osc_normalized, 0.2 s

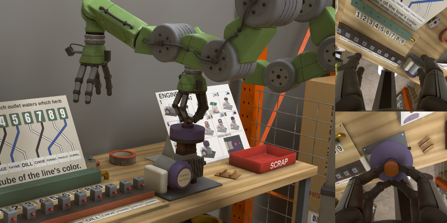R 432 -224 232, 0 1 -100, -62 -78 0, 27, tips 18 -21 146, 18 22 146, -18 7 142, -18 -5 142. L 628 50 327, 0 0 -100, 14 -99 0, 126, tips 18 74 147, 18 -74 147, -18 -74 147, -18 74 147. Base. Camera -265 1409 635, 42 -88 -21, -90 -44 5

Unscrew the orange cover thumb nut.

[-0.018, -0.045, 0.001, -0.006, -0.011, 0.708, 0.80, 0.000, 0.000, 0.000, 0.000, 0.000, 0.000, 0.000, 0.000, 0.000, 0.000, 0.000, 0.000, 0.000, 0.000, 0.000, 0.000, 0.000, 0.000, -1.00, 0.000, 0.000, 0.000, 0.000, 0.000, 0.000, 0.000, 0.000, 0.000, 0.000, 0.000, 0.000, 0.000, 0.000, 0.000]
